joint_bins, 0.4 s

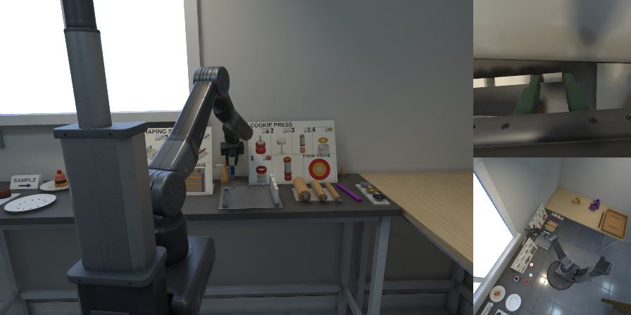R joints 16 57 63 -159 -38 -44, 786 -98 84, 44 11 -89, 23 -97 0, 32. Torso joints 480. Base. Camera -648 -303 496, 96 12 -26, 12 -99 -2

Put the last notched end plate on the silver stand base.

128 133 130 132 135 123 74 128 128 128 128
